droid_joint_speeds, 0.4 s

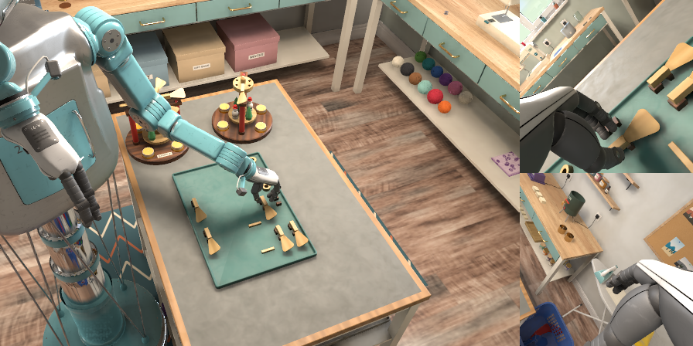R joints 112 29 -68 102 78 -109 73, 440 -115 615, 0 0 -100, 100 -8 0, 96, tips 15 -12 123, 21 106 124, 4 106 125. L joints -1 18 7 87 -14 -68 62, 381 468 51, 0 0 -100, -46 -89 0, 22, tips 15 -28 124, 24 -66 126, 7 -65 125. Torso joints 559. Base. Camera 966 -324 1208, -42 54 -73, 76 65 4

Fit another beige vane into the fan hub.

[0.00, 0.00, 0.00, 0.00, 0.00, 0.00, 0.00, 0.00, 0.000, 0.000, 0.000, 0.000, 0.000, 0.000, 0.000, 0.000, 0.000, 0.02, -0.02, -0.01, -0.15, -0.04, 0.12, 0.05, 0.85, 0.000, -0.011, -0.003, 0.000, 0.009, -0.004, 0.000, 0.006, -0.003, 0.000, 0.000, 0.000, 0.000]
